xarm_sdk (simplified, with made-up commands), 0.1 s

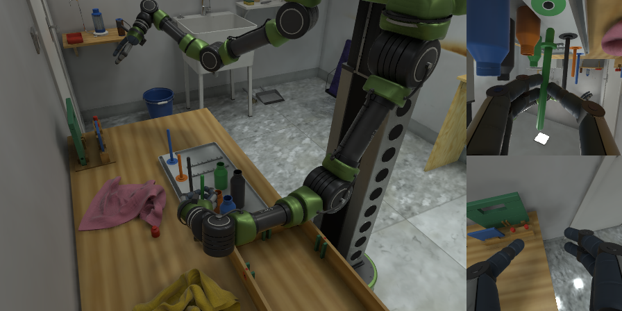R 633 -694 311, 69 -12 -71, -17 -99 0, 56, tips 0 -37 145, 12 36 147, -12 36 147. L 563 66 141, -46 -83 -32, 87 -49 3, 3, tips 0 11 144, 12 -10 146, -12 -10 147. Base. Camera 790 755 786, -35 -74 -58, -90 43 0
right.set_servo_cartesian([632.7, -694.5, 310.7, 180.0, -44.7, -9.9])
right.set_gripper_position(380)
right.move_thumb(0.0, -37.4, 145.3)
right.move_index(11.5, 36.1, 146.9)
right.move_middle(-11.5, 36.1, 146.9)
left.set_servo_cartesian([563.4, 66.4, 140.7, 174.9, 71.2, 55.6])
left.set_gripper_position(23)
left.move_thumb(0.0, 10.8, 144.2)
left.move_index(11.5, -9.8, 146.1)
left.move_middle(-11.5, -9.5, 146.7)
base.move(0.0, 0.0, 0.0)

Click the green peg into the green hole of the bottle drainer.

right.set_servo_cartesian([632.3, -694.5, 311.0, 179.9, -44.7, -9.8])
right.set_gripper_position(381)
right.move_thumb(0.0, -37.0, 145.7)
right.move_index(11.5, 36.6, 147.2)
right.move_middle(-11.5, 36.6, 147.2)
left.set_servo_cartesian([564.2, 67.9, 123.2, 185.0, 72.6, 64.3])
left.set_gripper_position(0)
left.move_thumb(0.0, -17.0, 128.2)
left.move_index(11.5, 15.9, 131.3)
left.move_middle(-11.5, 17.2, 131.7)
base.move(0.1, 0.0, 0.0)
